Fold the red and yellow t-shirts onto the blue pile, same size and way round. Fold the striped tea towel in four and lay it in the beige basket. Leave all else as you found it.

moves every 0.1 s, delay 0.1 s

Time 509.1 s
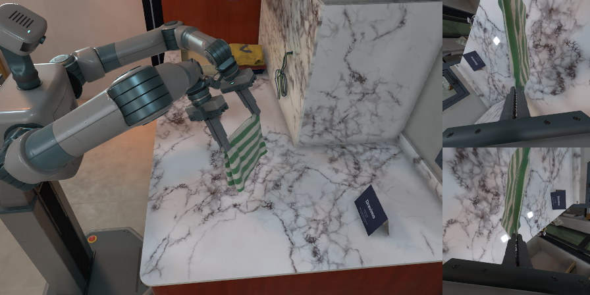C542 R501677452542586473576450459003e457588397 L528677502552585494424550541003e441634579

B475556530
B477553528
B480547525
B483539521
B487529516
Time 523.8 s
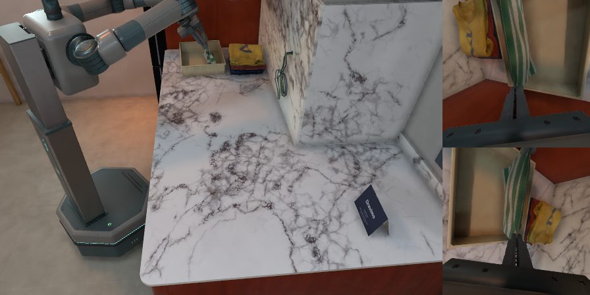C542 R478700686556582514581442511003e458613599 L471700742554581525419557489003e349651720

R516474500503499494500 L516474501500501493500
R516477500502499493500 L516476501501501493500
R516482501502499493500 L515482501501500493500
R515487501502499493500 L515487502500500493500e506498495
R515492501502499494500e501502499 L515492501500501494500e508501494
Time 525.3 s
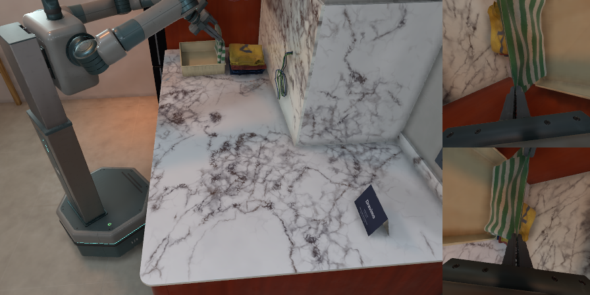C542 R497691688570568521568428509003e459611596 L490691745569568523432572492003e359651713

hold
hold
hold
R499499499
hold
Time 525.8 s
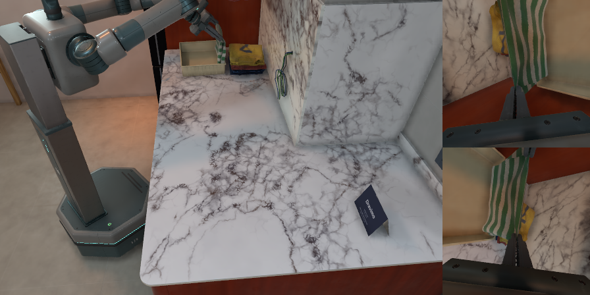C542 R498691688571568521568427508003e460612595 L491691745570567523432573492003e360652713

hold
hold
hold
hold
hold
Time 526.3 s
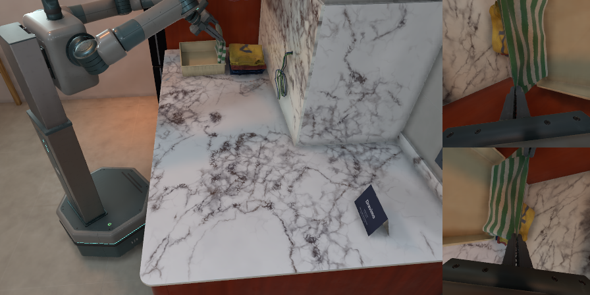C542 R498691688570568521568427508003e460612595 L491691745570568523432573492003e360652713

hold
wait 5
R499504499 L498505499
R499510499 L498511499
R499515499500500501500 L498515499500500501500
R496517498500500502500 L495516499500500502500
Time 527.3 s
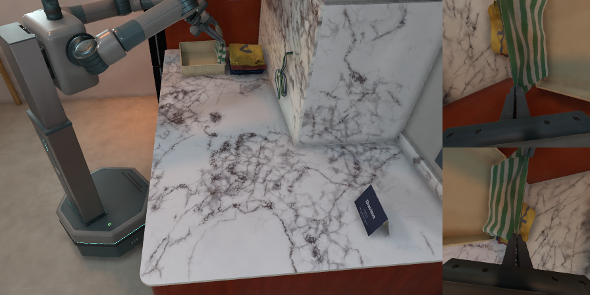C542 R498694688570568521568427509003e460614596 L491694745570568523432573492003e360654713

R482517496499500505500e500507504 L481516497500500505500
R465519495499500509500e499505504 L465519495499499509500
R454524494499500512500e499507506 L454525494499500512500
R451531494498500513500 L450532495498500514500
R452540494498500515500 L451541495498500516500e482506511
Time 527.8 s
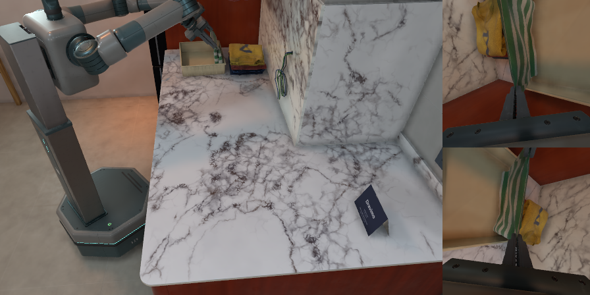C542 R485704686561576520576436509003e460616597 L478704743561576522424564491003e352656718

R454546494498500517500 L452546494498500517500
R454548493498500518500 L453548494498500518500
R454546493498500518500e505528505 L453546494498500518500
R456541493498500517500e504527505 L455541494498500517500
R459535494498500515500e503524504 L457537494498500516500
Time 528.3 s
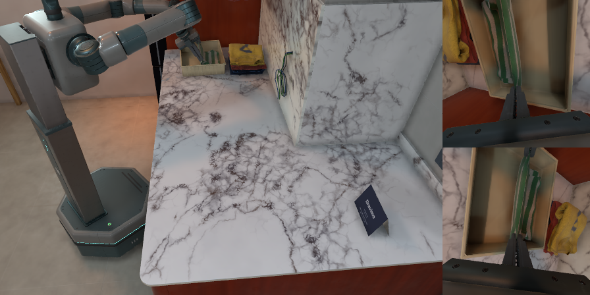C542 R466724684541590517590457511003e462626599 L459723741541589519411543489003e345659722

R466528495499500512500e502522504 L465529495498500513500
R473521496499500509500e502516501 L472521496499499510500
R482514496499500507500 L481514497499499507500
R487509497 L487508498500500505500
R493504498500500503500 L492504499
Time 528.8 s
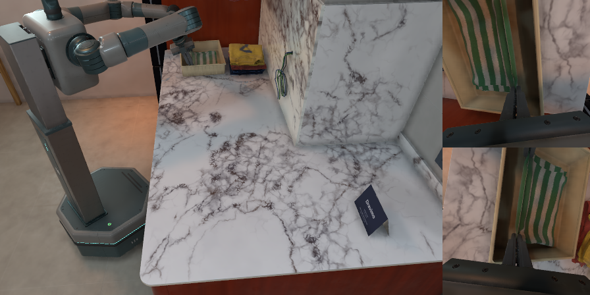C542 R455733683528595515595470512003e463632600 L448733739528594517405530488003e344662723

L496501499
hold
hold
R499499498500500500516 L499499499500500500516
hold
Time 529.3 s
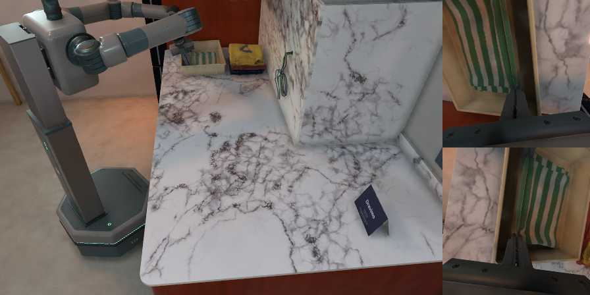C542 R454733682527595516595471512017e463633600 L447733739527595518405529488003e343662723

hold
hold
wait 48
R499496499 L498496499
R497493499 L497493499500500501500
R495488499500500501500 L495487499
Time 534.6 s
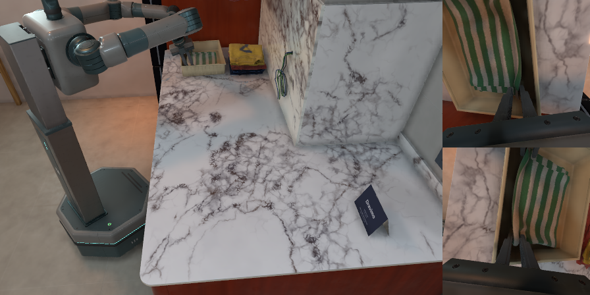C542 R454733682527595516595471512019e463632599 L447733739527595517405529488019e343661723

R494484499500500502500 L494483498500500502500
R495480498 L494479498
R495477498500500502500 L495477498500500502500
R495475498 L495475498
R493472498500500502500e498485498 L494473497
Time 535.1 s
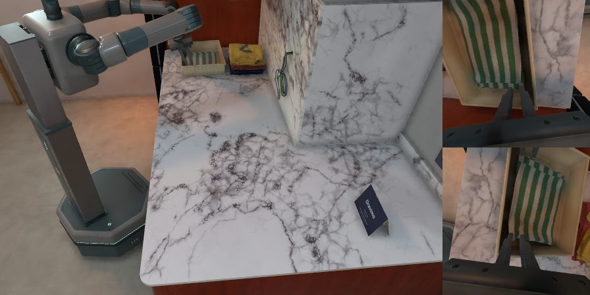C542 R452725682525596516596473512019e463628597 L445725739525595517404527488019e342657724

R491469496e498482496 L492469496500500501500
R489466493e498479494 L489465493500500502500
R487463489499500502500e499479491 L487463489499500502500
R485462485 L485461486499500502500
R484461482499500503500e500488493 L483461482499500503500e496477503
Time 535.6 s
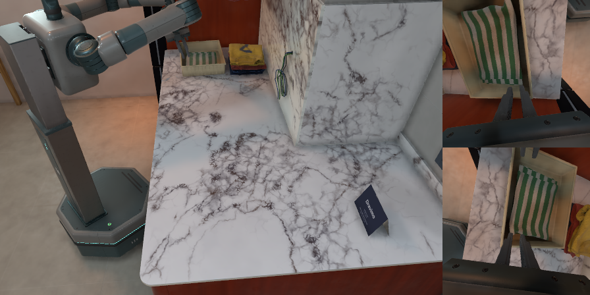C542 R447710679522596515596476512019e463618594 L440710736523596517404525488019e339649726

R483462481500500503500e501479484 L483462480500500503500
R485468481500500503500 L484468482500500503500
R488475484 L486475484500500503500
R491485490 L491484490
R495493495499500501500
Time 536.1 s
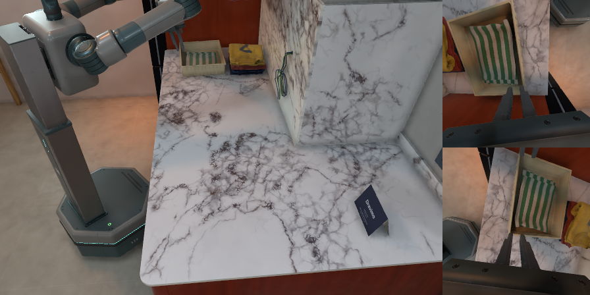C542 R441698672520597515597478512019e463610588 L434698729519597517403521488019e337641727

hold
hold
hold
hold
B501500496
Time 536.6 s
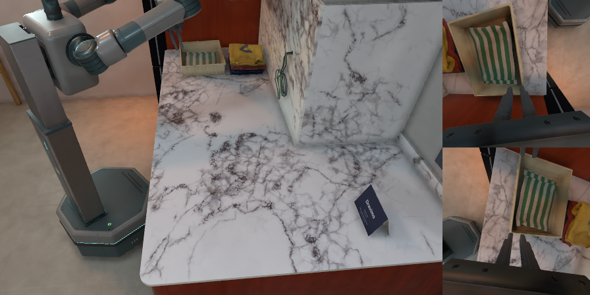C542 R441697672519597514597479512019e463610587 L434697729519597517403521488019e337641727

B503501485
B507502470
B511503455
B514504443
B516504435
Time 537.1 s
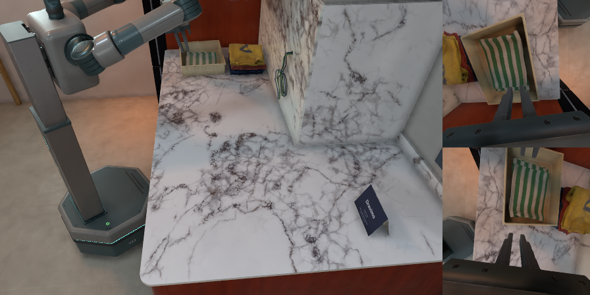C542 R455697659521597512598479499019e466610573 L455698717521597514402521501019e359641727

B516504431
B516504431
B515503435
B513503443
B510503454
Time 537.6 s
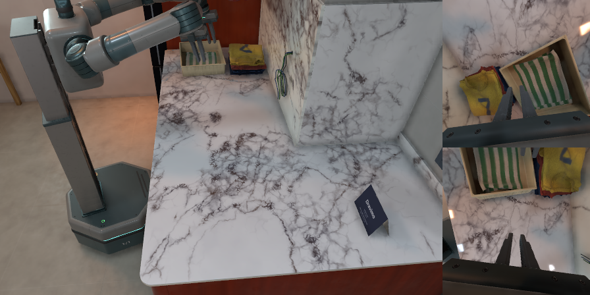C542 R477697630523597507595479476019e466610543 L491698685523597509405521525019e400641720

B507502469
B504501485
B505506489
B511516479
B520529463
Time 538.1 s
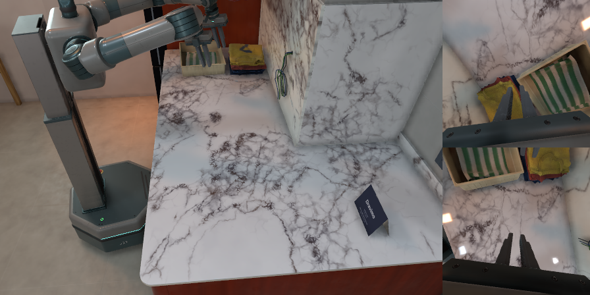C542 R482697621524597505592479467019e464610536 L501697675525597507408521533019e414641718

B528538450
B532543443
B532543444
B528539449
B521529460
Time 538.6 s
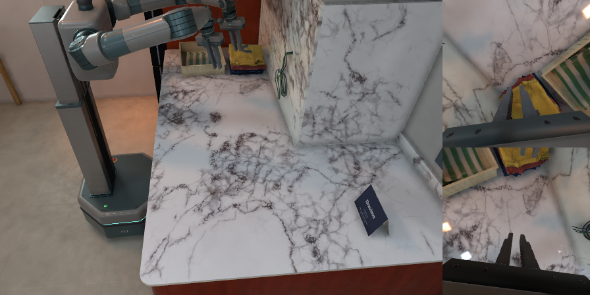C542 R497698617524597499584479450019e461610536 L526698666525597501416521550019e448641723

B512517477
hold
hold
hold
hold
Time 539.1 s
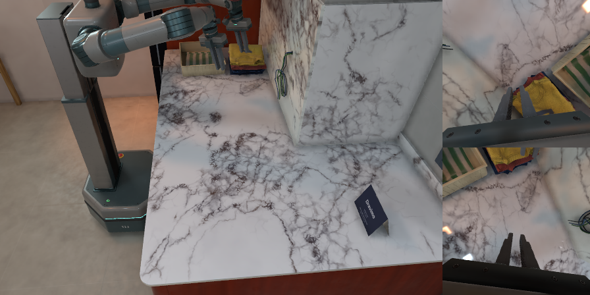C542 R498697613524597499582479447019e461610535 L529697661525597501418521554019e455641723

hold
hold
hold
hold
hold
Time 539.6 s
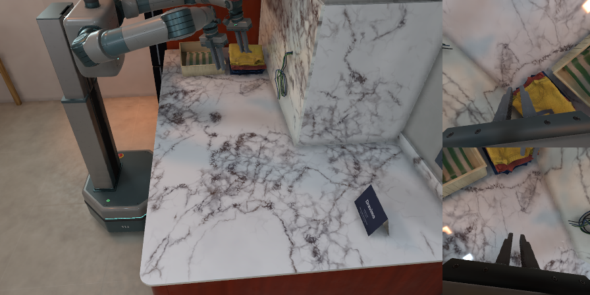C542 R499697614524597499582479447019e461610535 L530698662525597501418521554019e455641724

hold
hold
L500499509501497501540
L501499519502493502540
L503500533504488503540
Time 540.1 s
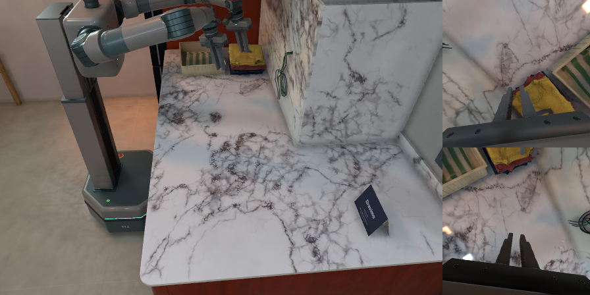C542 R499697614524597499582479447019e461610535 L530698665524597502416519551048e455641724

L505501544505484503540
L506501550506481504540
L505502553507480504514e500497500
L505503552507482504500e500497499
L504505552508484504500e500497498
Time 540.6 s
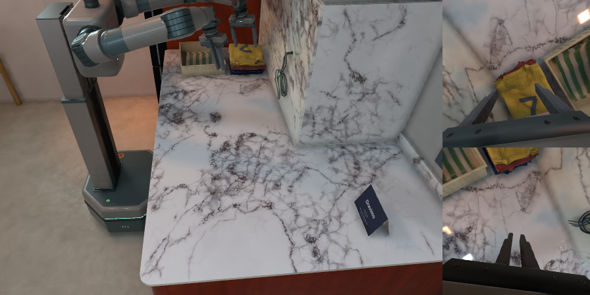C542 R499697614524597499582479447019e461610535 L533699685516598516405511529101e454640726

L503507552508485504500
L503509552508486504500
L503511551509486503500
L503514550509487503500
L502513542507488503500
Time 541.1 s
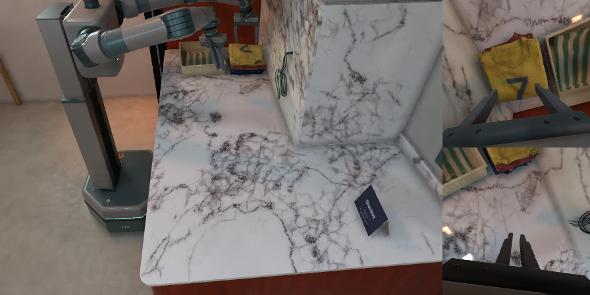C542 R499697614524597499582479447019e461610535 L535703707505596529400503509101e454641725

L500511532506491502500
L499506519
L499502508502498500500
hold
hold
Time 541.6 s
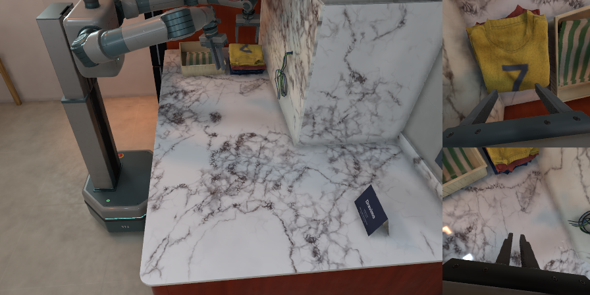C542 R498697614524597499582479447019e461610535 L535707716500594534400500501101e454643724

hold
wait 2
L498502501
L498507502
L498513504
L498517505
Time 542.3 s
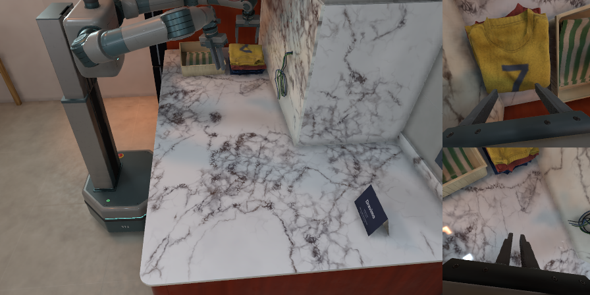C542 R498697614524597499582479447019e461610535 L535709717501594534400500501101e454644725

L498518505e503509496
L498517505
L499515503
L498515503499500500500
L499514502
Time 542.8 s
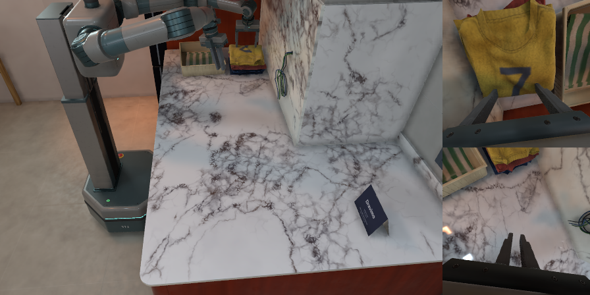C542 R498697614524597499582479447019e461610535 L535717719500594534400500501101e454648725

L499512503
L499508504499499500500
L498506505498498500500
L498504507498497500500
L498503508498497500500
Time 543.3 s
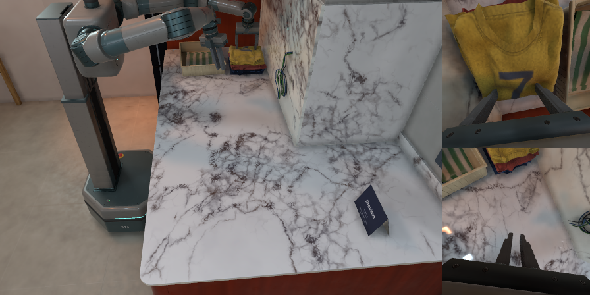C542 R498697614524597499582479447019e461610535 L535721721499595532400500499101e454650726

L498501509498497499500
L498501509
L498500508499498500500
L498500506499498500500
hold
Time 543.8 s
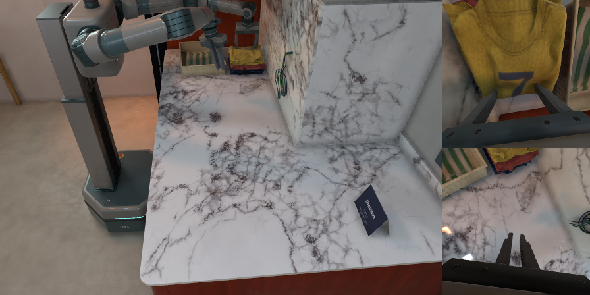C542 R498697614524597499582479447019e461610535 L535721724499596529400500495101e453651727

hold
hold
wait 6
L499495500
L499491500
L499485499
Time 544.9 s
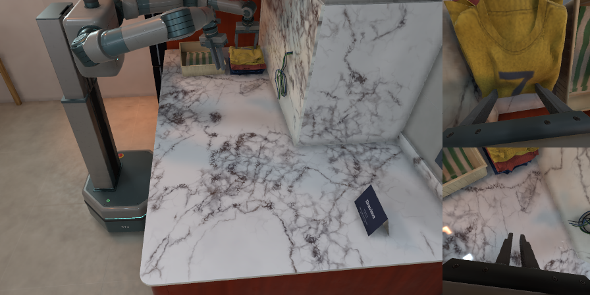C542 R499697614524597499582479447019e461610535 L535721725498596529400500495101e453650728

L498482499
L498479498
L498478498
Re501502501 L499477497501501499500e503487495
L498476496502502499500
